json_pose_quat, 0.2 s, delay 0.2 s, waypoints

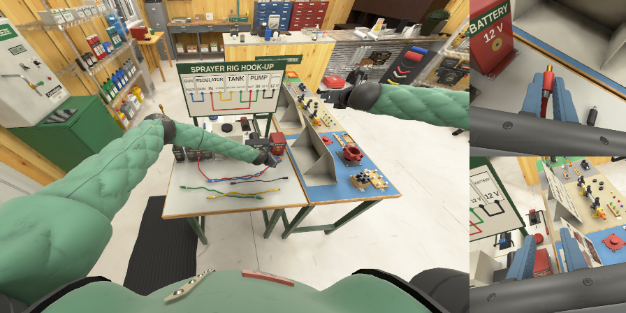R 794 -436 492, 90 1 -44, 0 -100 0, 34. L 781 -301 81, 37 -76 -53, -90 -43 0, 15. Base. Head -1 48. Camera 145 -10 835, 66 -1 -75, -2 -100 0
{"right": {"position": [0.794, -0.436, 0.492], "rotation": [0.003, -0.850, 0.000, -0.527], "gripper": 0.034}, "left": {"position": [0.781, -0.301, 0.081], "rotation": [0.258, 0.741, -0.465, 0.409], "gripper": 0.015}, "base": [0.000, 0.000, 0.000], "head": [-0.023, 0.837]}

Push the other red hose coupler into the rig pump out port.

{"right": {"position": [0.794, -0.436, 0.493]}, "left": {"position": [0.784, -0.260, 0.081], "rotation": [0.193, 0.801, -0.349, 0.446], "gripper": 0.000}}
